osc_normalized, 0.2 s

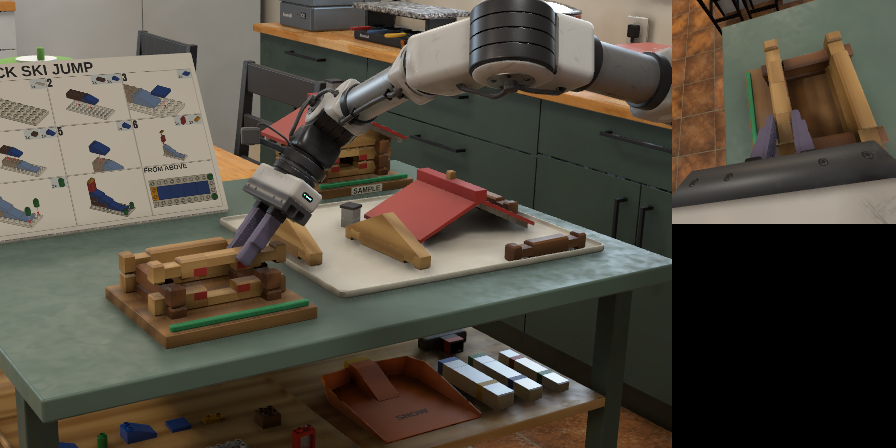R 728 386 85, 19 62 -76, 96 -28 0, 21. Base. Camera -302 1371 545, 63 -72 -28, -75 -66 2

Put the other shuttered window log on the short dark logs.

[0.000, 0.001, -0.035, 0.000, 0.000, 0.000, 1.00, 0.000, 0.000, 0.000]
